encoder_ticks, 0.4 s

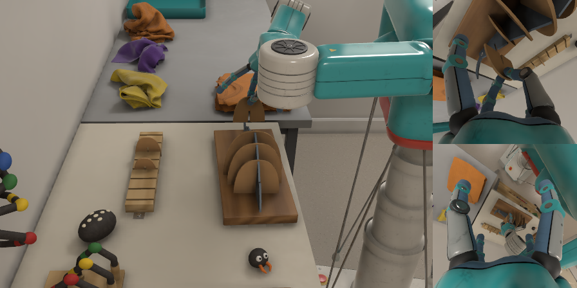R joints 122 47 -55 109 135 -104 11, 248 -80 440, 0 0 -100, 0 100 0, 126, tips 0 -73 123, 72 0 123, 0 72 123, -72 0 123. L joints 84 40 -70 118 70 -97 17, 427 102 166, 34 8 -94, -24 97 -1, 0, tips 0 6 122, 75 0 122, 0 -5 122, -76 0 122. Torso joints 429. Camera 333 1101 682, 15 -83 -54, -98 -18 1
3435,2582,1418,3290,3581,864,2177,126,0,-73,123,72,0,123,0,72,123,-72,0,123,3001,2503,1251,3387,2846,946,2241,0,0,6,122,75,0,122,0,-5,122,-76,0,122,429

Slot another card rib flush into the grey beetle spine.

3435,2582,1418,3290,3581,864,2177,126,0,-73,123,72,0,123,0,72,123,-72,0,123,2995,2501,1246,3388,2840,950,2243,0,0,-14,108,76,0,122,0,23,99,-76,0,122,429
